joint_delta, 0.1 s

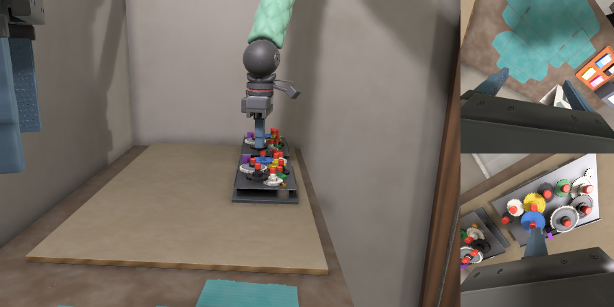R joints 10 111 -69 132 60 -34 78, 283 -608 913, 0 0 -100, 57 82 0, 0. L joints 79 28 -84 103 80 -92 74, 739 -12 1095, 0 0 -100, 0 100 0, 110. Torso joints 835. Base. Camera 693 297 1153, -33 -91 -26, -94 34 0

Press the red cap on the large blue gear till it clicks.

R498498484498481511509500 L499498499496500500499500 B500500500
